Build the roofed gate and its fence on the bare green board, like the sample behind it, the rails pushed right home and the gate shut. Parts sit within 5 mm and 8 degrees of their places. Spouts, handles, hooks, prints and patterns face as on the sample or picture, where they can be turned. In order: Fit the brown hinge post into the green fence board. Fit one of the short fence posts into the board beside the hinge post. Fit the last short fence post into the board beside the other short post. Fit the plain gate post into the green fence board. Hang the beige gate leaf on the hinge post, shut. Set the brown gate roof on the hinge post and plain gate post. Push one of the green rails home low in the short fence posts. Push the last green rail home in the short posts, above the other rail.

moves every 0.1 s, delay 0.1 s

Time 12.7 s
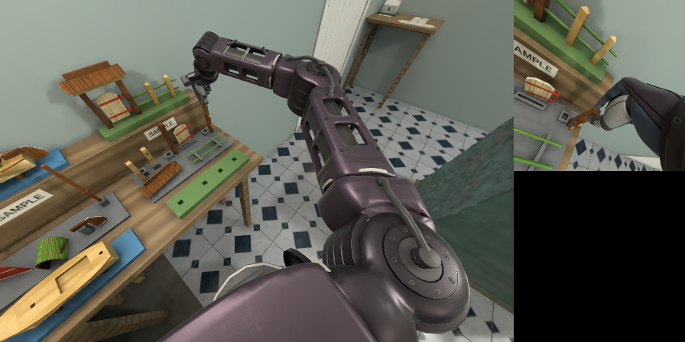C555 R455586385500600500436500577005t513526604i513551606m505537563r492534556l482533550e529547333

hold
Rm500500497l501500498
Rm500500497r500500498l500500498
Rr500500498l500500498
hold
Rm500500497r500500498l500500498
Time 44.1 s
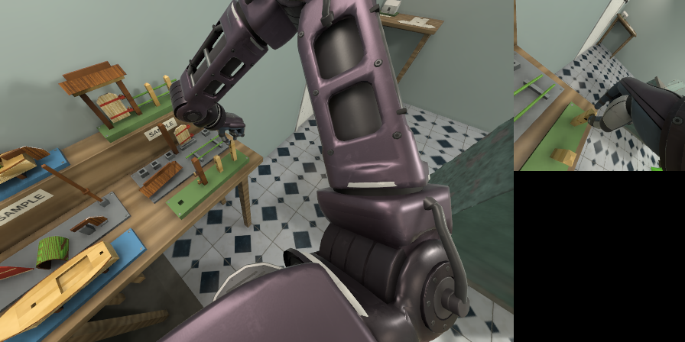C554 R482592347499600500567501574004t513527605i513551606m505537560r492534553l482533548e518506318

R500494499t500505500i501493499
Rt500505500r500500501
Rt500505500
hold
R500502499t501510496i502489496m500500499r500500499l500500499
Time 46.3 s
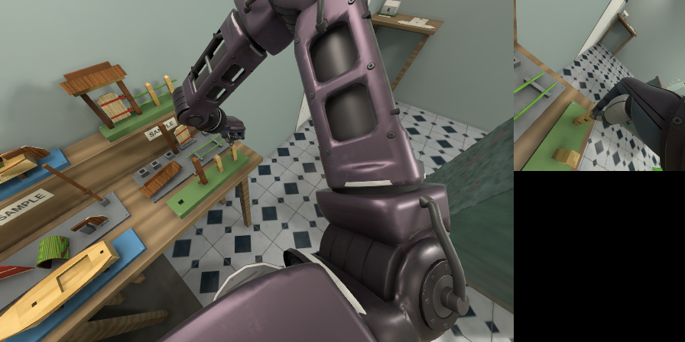C554 R482595347499600500567501574000t510535604i514543605m505537559r492534552l482534547e518508319

R486492501501498499500t500495500i499506500m500500501l501500500
R474487503501497499500t501488500i498513500m500500502r500500502l500500501
R463486504500495500500t502489500m500500503l500499502e476501493
R455487506500494500500l500499502
R452487507500494500500r500500501l500500501
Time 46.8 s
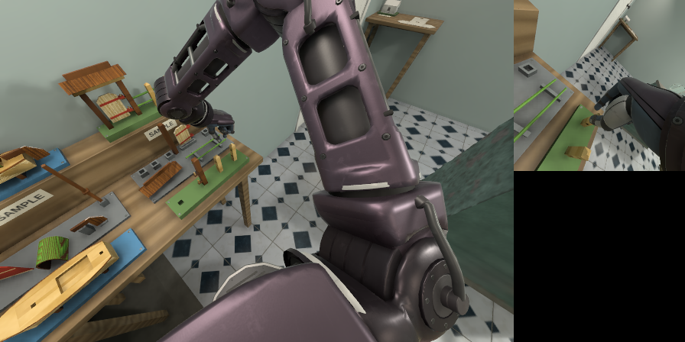C554 R470590349500600500563500577009t511524604i513555605m506537561r492534554l482533548e508509316

R451487507500494500500i500501500m500500501l500500501
R452488507500494500500t501499500r500500501
R451488507501493500500e465516488
R451488508501493500500e461517483
R452488507501494500500e458520478
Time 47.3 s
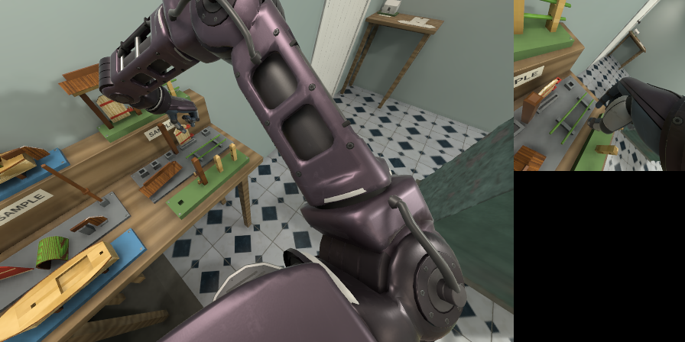C555 R444584353501600500554500584012t513522604i513556605m506537562r492534555l482533550e490518311

R459492506501495500500e463523478
R468496505501496501500e469523480
R481500503501497501500
R491503501
R498503500
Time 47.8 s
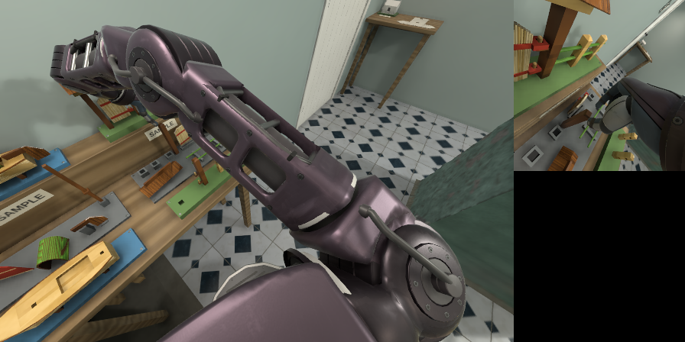C554 R428582356501600500548500588012t513522604i513556605m506537562r492534555l482533550e477528303

hold
R500500499
hold
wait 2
R501501499
R501503499
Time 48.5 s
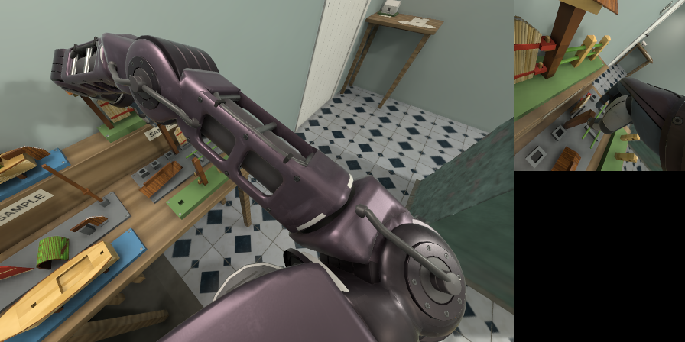C554 R428583357501600500548499588012t513522604i513556605m506537562r492534555l482533550e476528303

R501507499
R501509499500500501500
R501508498e503503506
R500506498e503505506
R500503499
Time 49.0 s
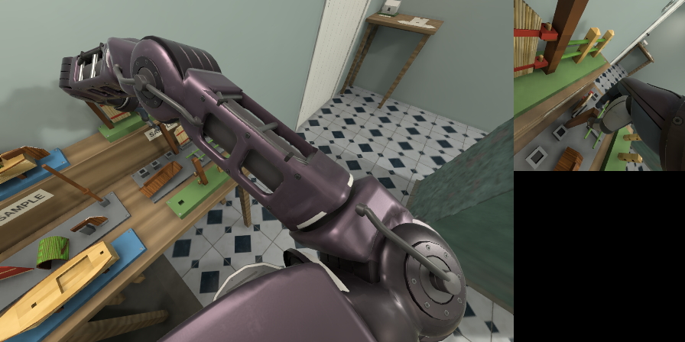C554 R428586356500600500548500588012t513522604i513556605m506537562r492534555l482533550e477530305

hold
hold
Rt500505500i501494500
hold
Ri501494500
Rt500504500i500494500
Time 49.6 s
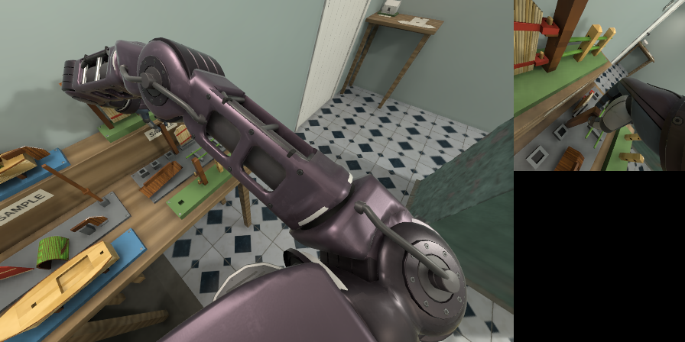C554 R428587356500600500548500588006t513526604i513551606m506537562r492534555l482533550e477530306

Rt500501500i500498499
Rt501505499i501494498m500500499r500500499
Rt500508497i501493497m500500497r500500497l501500498
Rt500509498i501492498
Rm500500497
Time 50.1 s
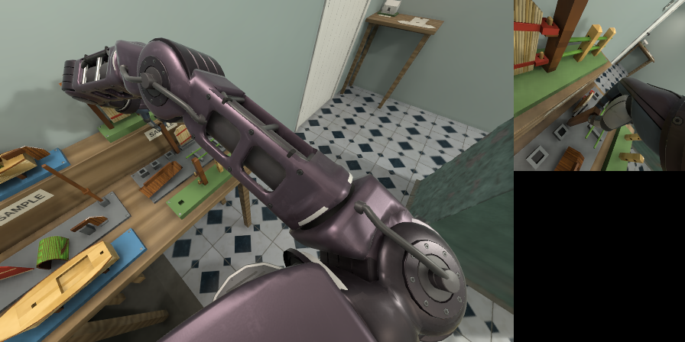C554 R428587356500600500548500588004t513527604i513549605m506537560r492534553l482533549e477530306

Rt501508498m500500497r500500498l500500498
Rr500500498
hold
Rm500500497r500500498l500501498
hold
hold
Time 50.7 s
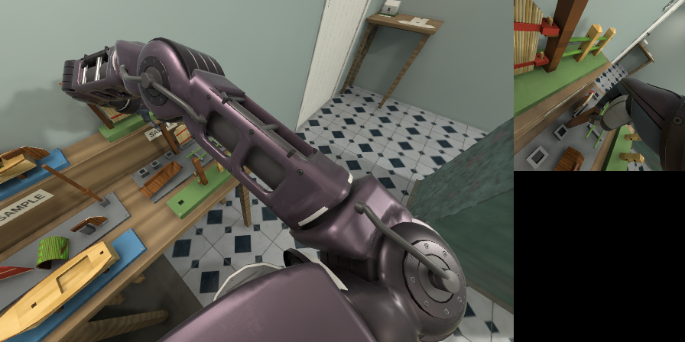C554 R428587356500600500548500588003t512527604i513549606m506537556r492534550l482534545e477530306

R500497499r500501499l500501499
R501493498
R502485493e502485495
R505479487500502500500e503476491
R508474476500504500500e506467487
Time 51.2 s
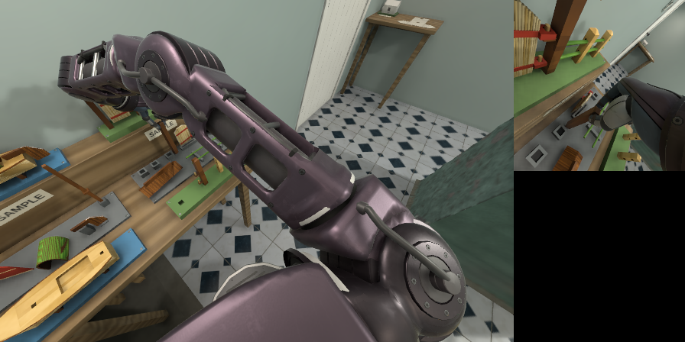C555 R428583355500600500548500588003t512527604i513549606m506537555r492535549l482535544e478524303

R512473466500505500500e510460484
R514476460500506500500e511460481
R516482456500506500500e511464479
R516490454500506500500
R517496452499506500500
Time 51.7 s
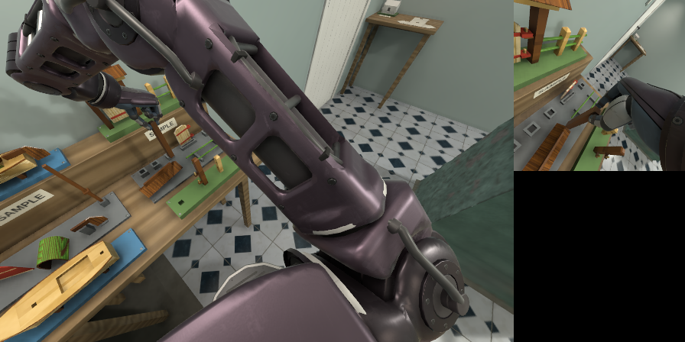C554 R435572337499600501556499583003t512527604i513549606m506537555r492535549l482535544e484504294

R517502451499507499500
R516508453500507499500e505486488
R515514455500506500500e503492493
R514518459499506500500e501497498
R511519469499504500500e498503502
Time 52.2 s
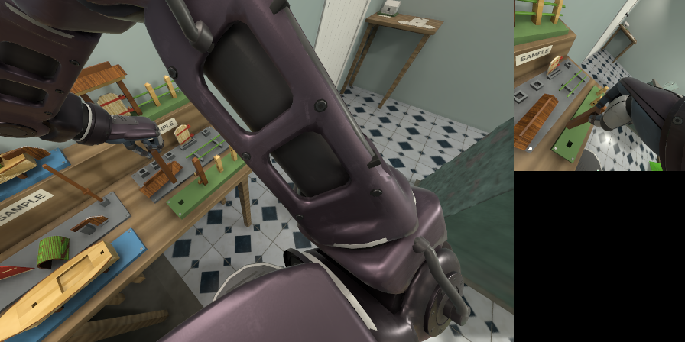C554 R443575313499600502565499576003t512527604i513549606m506537555r492535549l482535544e487498288

R507518480499503500500e496507506
R503514490e497507506
R501509496e497506505
R500505499e498504504
hold
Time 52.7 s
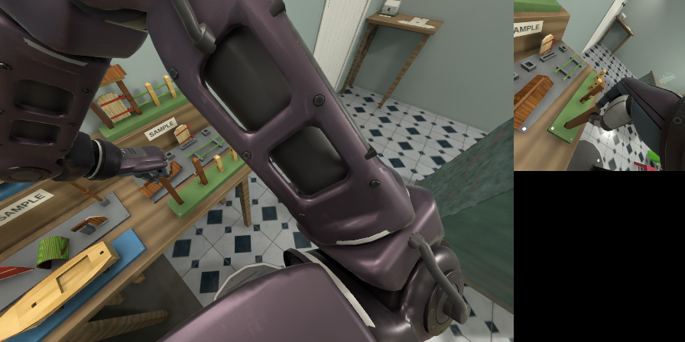C554 R446583305499600501568500573003t512527604i513549606m506537555r492535549l482535544e485501290

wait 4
R500500500
hold
hold
hold
R500500499501500500500
R500501499502499499500
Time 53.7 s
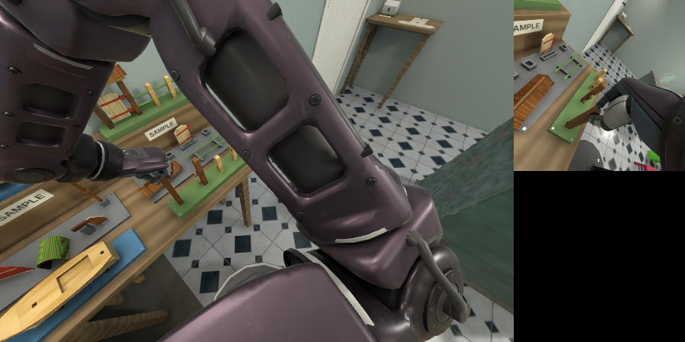C554 R446583306499600501568500573003t512527604i513549606m506537555r492535549l482535544e485501291

R500502499502499499500
R500502499
R500503500
R500504500e500504505
hold
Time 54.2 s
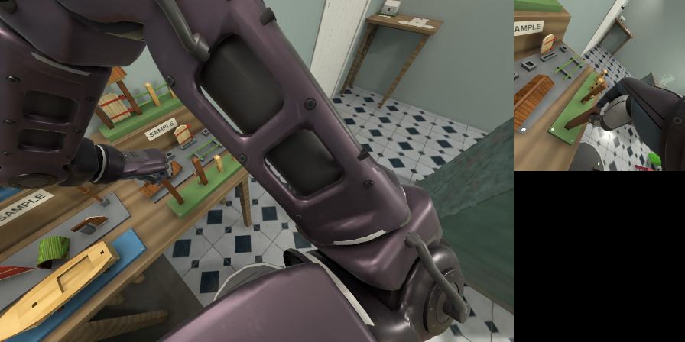C554 R446584306500600503567498574003t512527604i513549606m506537555r492535549l482535544e484502291

R500501499
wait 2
Rt501503499i501496499
R500500499t500499500i500499500
R500499499t500498500i500502500
R500498499t500497500i500503500
R500496500t500498500i500502500
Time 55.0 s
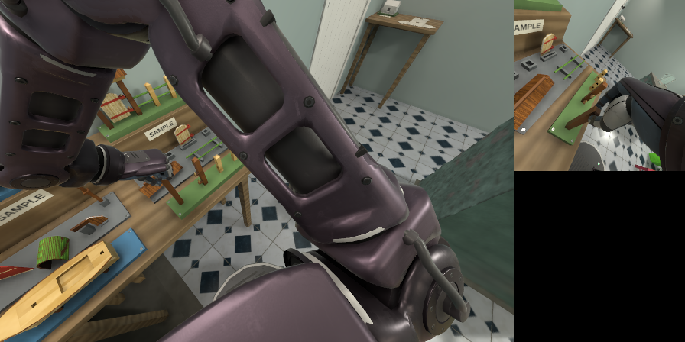C554 R446584306500600503567498574007t513525604i513552606m506537555r492535549l482535544e484502291

R500493500500500501500t500499500
R500492500t500501500i499502499m500500502r500499502l500499502e504494496
R501492500t500505500i500493499m499500508r500499507l501498506e503494495
R500492500499500500500e504494497
R500492500t500505500i501494500m500500505e504495498
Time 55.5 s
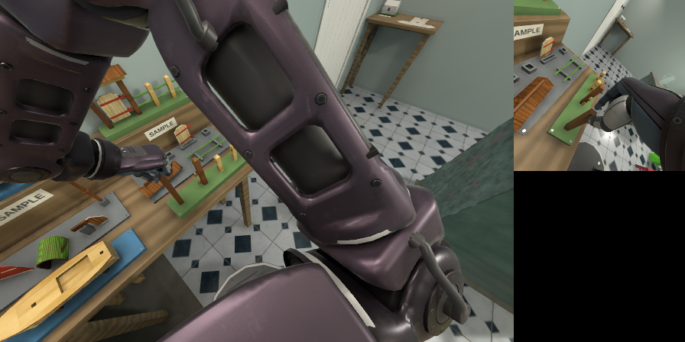C554 R446581306499600502567499574002t513528604i513548606m505537561r492534554l482533549e486499290

R500495500t500505500i501495500l500500501e503496498
R500497499t500504500i501495500
R500499499t500505500
R500501499t500505500
R500502500t500502499i500497499
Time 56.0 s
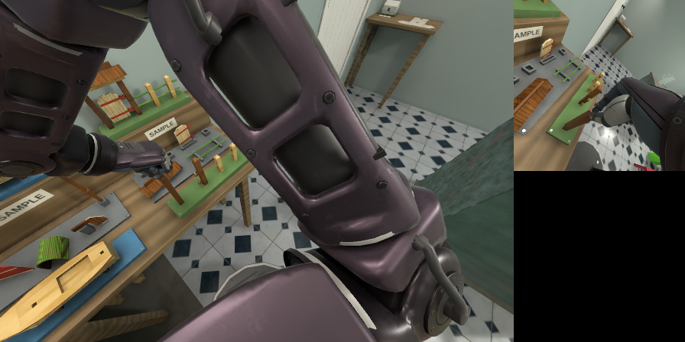C554 R446579306499600502567500574000t512533605i514542605m505537562r492534556l482533550e487498289

R500503500t501505498i501495498m500500498r500500498l500500499
R500505499t501506498m500500497l500500498
R500507498t500505499i500497499r500500497e499505505
R499508498i499499500e498507507
R499511499t501507498i500496499r499500500e497508507
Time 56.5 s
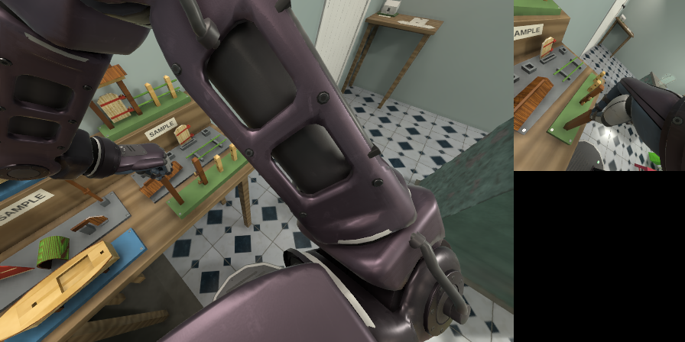C554 R446581306499600502568499574000t512533605i514542605m505537560r492534553l482533548e486500291

R499515499t502509497i502490496r499500500l500501499e495509506
R499518499m500500499r500500499e495510507
R499517500e495510506
R499515500499500500500e496508505
hold
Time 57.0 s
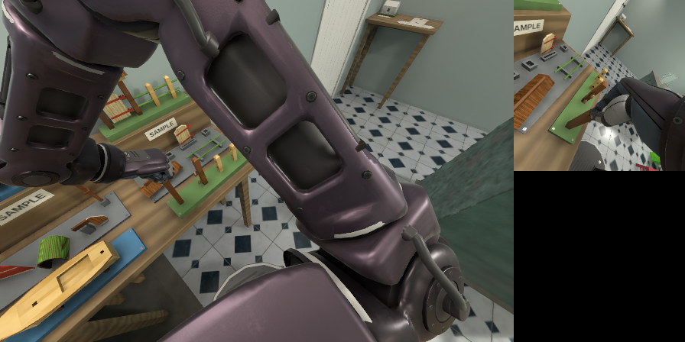C554 R446584306498600502568500574000t512533604i515541605m505537559r492534552l482534547e485503294

hold
hold
R499506500
R499501500e499498495
R499500500
R500499499t501505499i499498500
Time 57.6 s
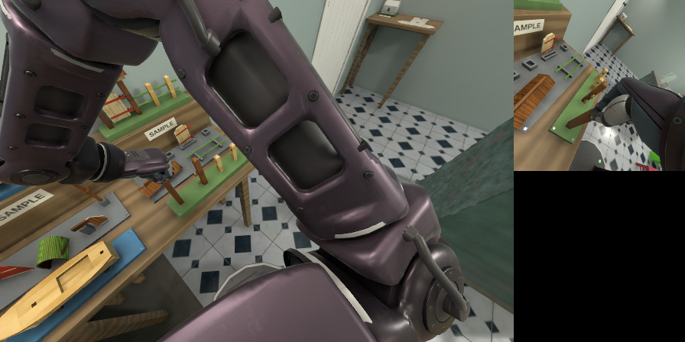C554 R446584306498600501568500574000t512533605i515540604m506537559r492534552l482534547e485502292

R500496499t501506499m500500501r500500501
R500494499l500499501e501495495
R500494499t501506499i500499500m500500502r500500502e501495494
R500496499t501504499i500499500l500500502e501496496
Rt502509497i501494498
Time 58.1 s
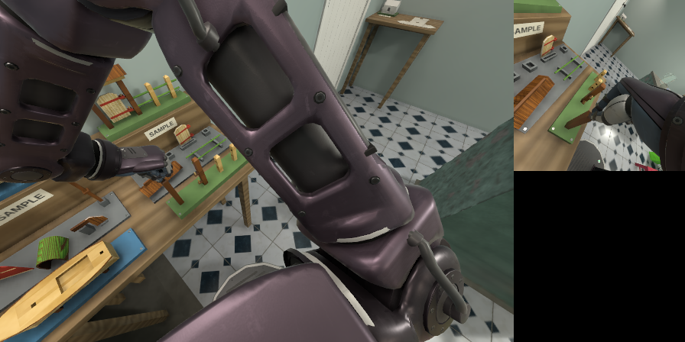C554 R446582306498600501568500574000t512533605i514542605m505536560r492534554l482533548e486500291

Rt502514495i502487495m500500499r500500499l501500499
Rt502515494i502486494m500500497r500500498l501500498
Rt502509497i500492497r500500498
Rt501500500i496501500r500501498l500501498
Rt502500500i498501500m500500501r500501500l500501500
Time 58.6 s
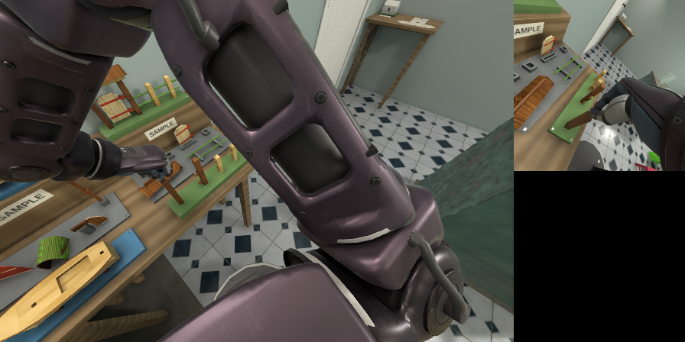C554 R446582306498600501568500574000t510534604i515541605m506537558r492534552l482533547e486500290

Rt502502499i500499499m500500502r500500501l500500501
R500499499t502504498
R500496499t502503499i500501500m500500502r500499502l500499501
R500492499i500501500l500499501e502495495
R500483499t502504499e504489488
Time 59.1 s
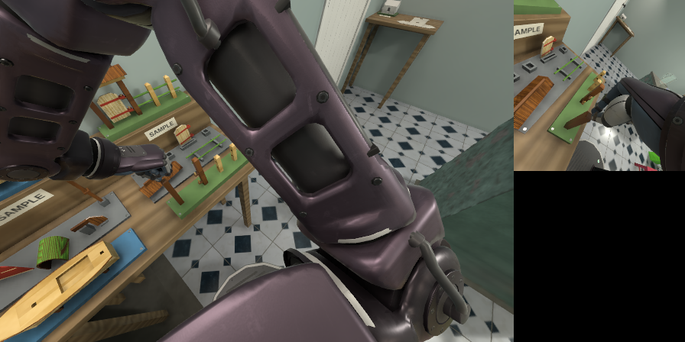C554 R446580306498600501568500574000t511532605i515540605m505536561r492534554l482533548e486499290

R500475499e506484482
R500471499e507483479
R500473499e506485478
R500480500t502503499e504489482
R500488500e502494489
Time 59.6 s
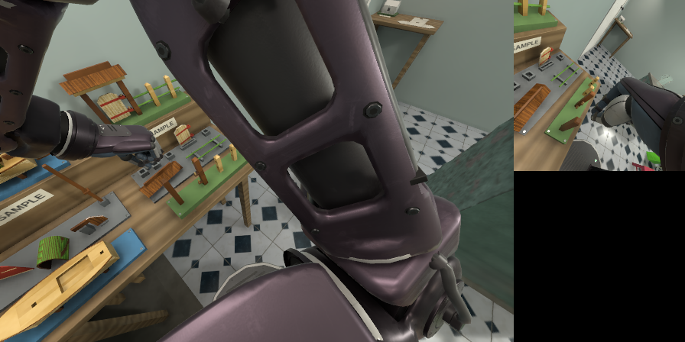C554 R446567306498600501568500574000t511533604i515540605m505536561r492533554l482533549e489491280

R500495500
R500498500t501504499
hold
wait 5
R499500499499498500500
R499501499495493499500
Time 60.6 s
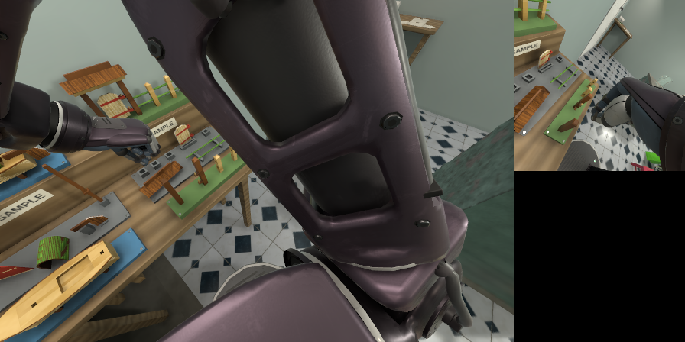C554 R446566306498600501567500574000t510533604i515540605m505536561r492533554l482533549e490491279

R498503500491486499500e509502520
R497504502487480500500
R497504504484473500500t501503499e521508540
R498503507483468502500e527513549
R499501511483464504500e533519553
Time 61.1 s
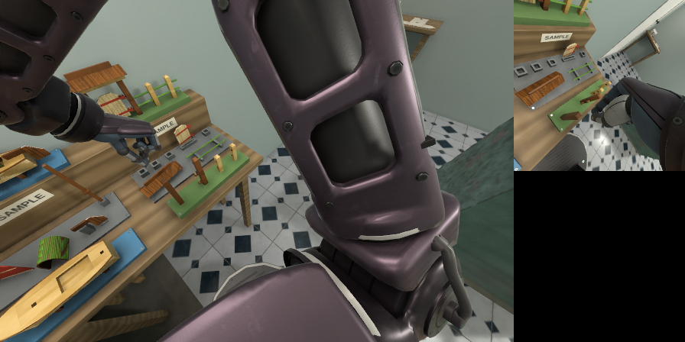C554 R445568307503597477532521592000t510532604i515540605m505536561r492533554l482533549e499494296

R501500517485461507500e538525554
R504499524489460510500m500500499r500501499e544532553
R508498531494462513500l500501500e548538550
R514497538499465514500e552542543
R520498544504468514500e554544535
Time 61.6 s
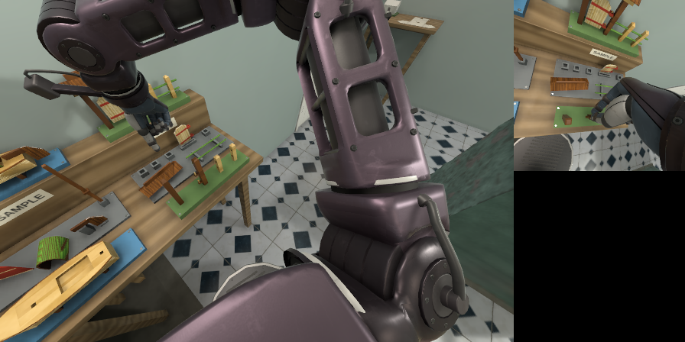C554 R448567320507594466462534586000t510532604i515540605m505536560r492534553l482533548e522511322

R526500548509473512500e554544525
R530501549513478510500e552542517
R533502546515483508500e549536509
R534503540515488505500e543531504
R531502533514492502500e535525500
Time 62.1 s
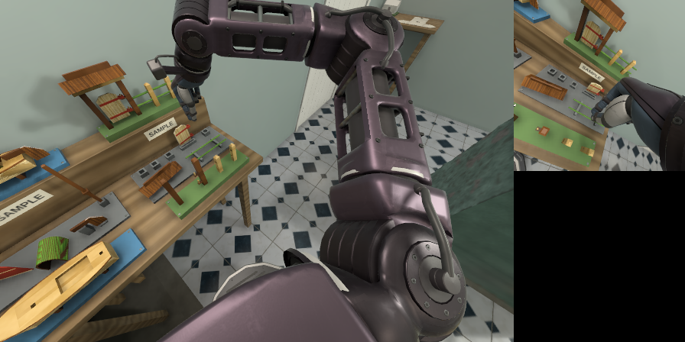C555 R464568346500599488429508570000t510532604i515540605m505536560r492534553l482533549e547532330

R525502525511494501500e525518498
R516501515507496500500e517511498
R508500506
hold
R499500499501500500500
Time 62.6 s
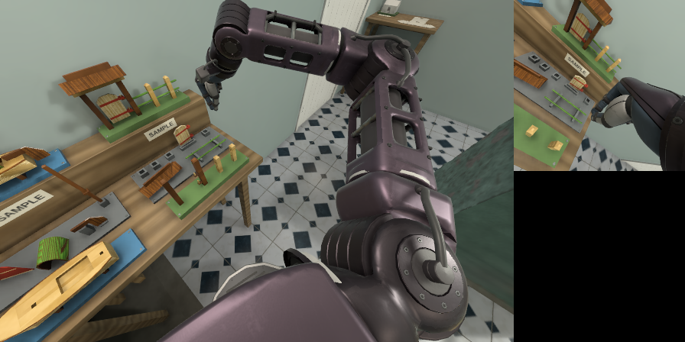C555 R471569354500600499425500566000t510532604i515540605m505536560r492534553l482533549e555537329

hold
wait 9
Ri501502500
Rt501496501i500511503m500500506
Rt500481502i500524504m499502521r500500501
Rt500467501i503540501m499528540
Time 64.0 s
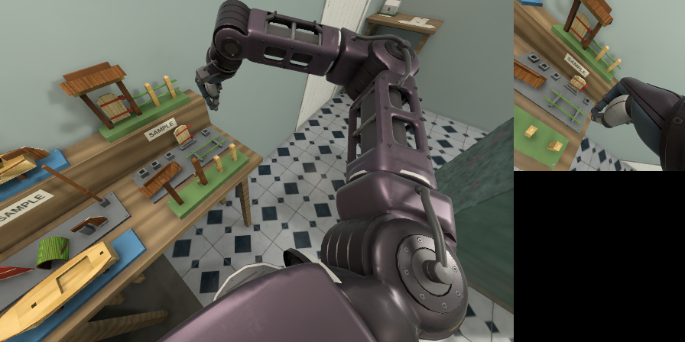C555 R471569354500600500425500566000t511531605i516546606m505536564r492534553l482533549e555537329

Rt501464498i505536497m499550537r500500502l500500501
Rt502475497m501548521
Rt501485497i502513497m501525506
Rt501493498i501509497m501511500r500499501l501499501
hold
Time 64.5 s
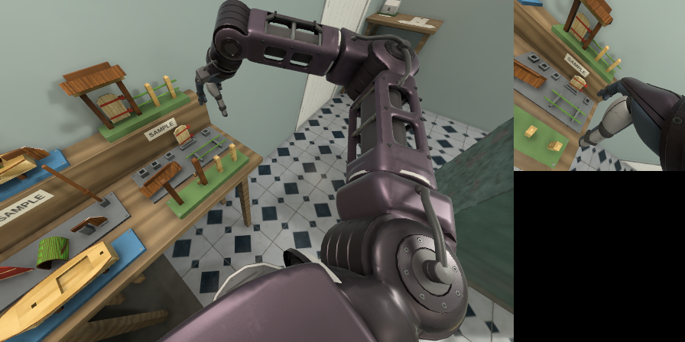C555 R471569354500600500425500566081t512490603i520585606m505586606r492534555l482533549e555537329

hold
Ri500503499
Rt500501500
hold
hold
